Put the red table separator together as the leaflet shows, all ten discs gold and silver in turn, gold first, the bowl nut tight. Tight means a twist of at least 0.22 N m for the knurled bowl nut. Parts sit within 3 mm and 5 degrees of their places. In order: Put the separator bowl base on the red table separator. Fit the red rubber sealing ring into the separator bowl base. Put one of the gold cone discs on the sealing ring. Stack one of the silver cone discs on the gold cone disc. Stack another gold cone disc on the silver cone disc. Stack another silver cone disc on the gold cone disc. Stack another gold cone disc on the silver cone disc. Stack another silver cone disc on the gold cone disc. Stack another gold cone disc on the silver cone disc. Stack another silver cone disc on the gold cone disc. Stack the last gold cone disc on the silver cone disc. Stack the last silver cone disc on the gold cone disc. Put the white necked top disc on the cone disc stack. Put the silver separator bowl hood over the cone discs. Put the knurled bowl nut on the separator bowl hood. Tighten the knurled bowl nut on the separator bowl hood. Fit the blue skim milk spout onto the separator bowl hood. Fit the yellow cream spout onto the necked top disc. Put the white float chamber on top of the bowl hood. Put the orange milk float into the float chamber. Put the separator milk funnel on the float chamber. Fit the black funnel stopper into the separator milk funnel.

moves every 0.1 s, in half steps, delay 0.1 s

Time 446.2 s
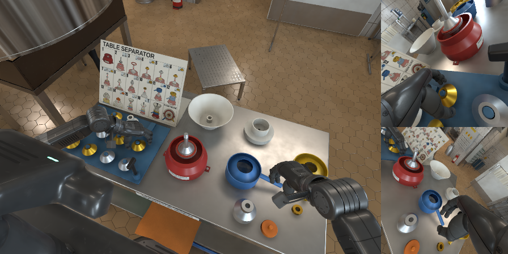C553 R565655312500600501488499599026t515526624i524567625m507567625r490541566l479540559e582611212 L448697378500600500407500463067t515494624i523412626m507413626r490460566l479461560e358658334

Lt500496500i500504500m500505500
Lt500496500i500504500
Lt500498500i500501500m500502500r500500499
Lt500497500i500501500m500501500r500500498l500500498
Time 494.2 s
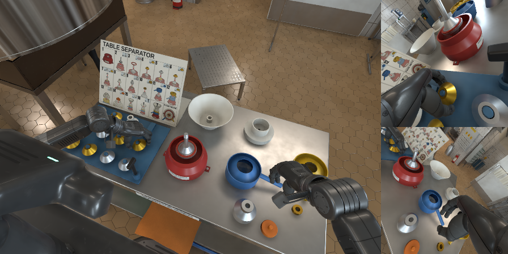C553 R565655312500600501488499599026t515526624i524567625m507567625r490541566l479540559e582611212 L448697377500600500407500463060t515491625i523415625m506415626r490460567l478461559e357658334

hold
hold
hold
L498478501
L498458501
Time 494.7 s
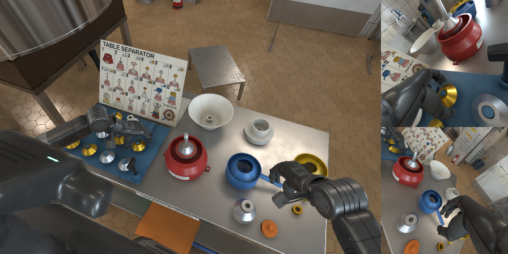C553 R565655312500600501488499599026t515526624i524567625m507567625r490541566l479540559e582611212 L448697377500600500407500463069t515495625i523411625m506411626r490460567l478461559e357658334

L501450502
L500456500
L498472501
hold
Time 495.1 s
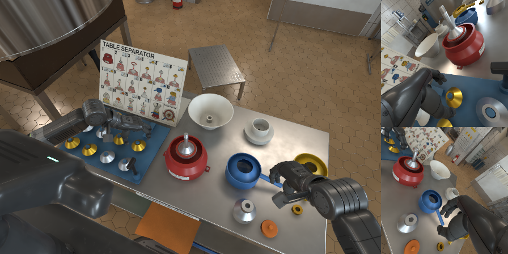C553 R565655312500600501488499599026t515526624i524567625m507567625r490541566l479540559e582611212 L448687378500600500407500463069t515496625i523411625m506411626r490460567l478461559e357655336

hold
hold
L500512500
L500526500
L499534498
